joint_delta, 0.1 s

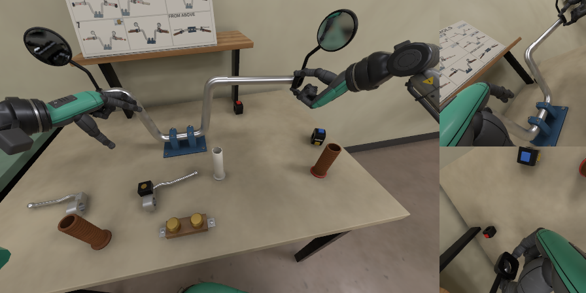R joints 69 37 -40 94 -105 66 -20, 661 -74 253, 56 83 0, 8 -5 -100, 19, tips 15 23 124, 15 68 125, 6 45 63, -10 43 56, -22 42 51. L joints 80 125 -71 138 118 -18 -20, 423 349 220, 44 -16 -89, -83 30 -46, 96, tips 15 10 124, 24 -103 125, 7 -103 125, -10 -40 66, -22 -39 60. Torso joints 192. Base. Head 14 34. Camera 169 20 460, 68 20 -71, 24 -97 -5

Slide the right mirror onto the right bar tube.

R501501501496508502491485t502531490i505468487m500500500r500499500l501499501 L501500498499501500498500t500500501i500500500m500499500r500500500l500500500 B500500500
